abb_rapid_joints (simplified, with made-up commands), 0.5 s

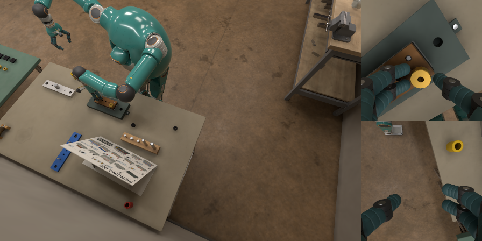R joints 69 116 -43 131 116 -87 39, 294 -372 1068, 1 0 -100, 100 0 1, 53, tips 0 -36 145, 12 34 146, -12 34 146. L joints 95 36 -72 102 -91 89 -30, 412 2 941, 0 -2 -100, -42 -91 2, 29, tips 0 24 145, 12 -23 147, -12 -22 147. Torso joints 471. Base. Camera 579 846 1983, -31 -26 -92, -61 79 -2
T_ROB_R: MoveAbsJ [68.6,115.9,-43.0,130.6,116.1,-87.4,38.9], v10, fine, tool0;
T_ROB_R: g_MoveTo 53.1;
T_ROB_R: Set_thumb [0.0,-35.8,144.8];
T_ROB_R: Set_index [11.5,34.4,146.3];
T_ROB_R: Set_middle [-11.5,34.4,146.2];
T_ROB_L: MoveAbsJ [94.5,35.9,-72.1,101.5,-91.1,88.9,-29.7], v10, fine, tool0;
T_ROB_L: g_MoveTo 29.3;
T_ROB_L: Set_thumb [0.0,23.8,145.4];
T_ROB_L: Set_index [11.5,-22.9,147.0];
T_ROB_L: Set_middle [-11.5,-22.3,146.7];
Set_torso [471.0];
Set_base [0.0,0.0,0.0];

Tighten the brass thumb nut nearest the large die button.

T_ROB_R: g_MoveTo 53.2;
T_ROB_R: Set_thumb [0.0,-35.7,144.7];
T_ROB_R: Set_index [11.5,35.5,146.3];
T_ROB_R: Set_middle [-11.5,35.5,146.2];
T_ROB_L: MoveAbsJ [93.8,35.8,-71.3,101.9,-92.3,89.4,38.2], v10, fine, tool0;
T_ROB_L: g_MoveTo 29.5;
T_ROB_L: Set_thumb [0.0,23.3,145.4];
T_ROB_L: Set_index [11.5,-22.2,146.9];
T_ROB_L: Set_middle [-11.5,-21.8,146.6];
Set_base [-0.1,0.0,0.0];
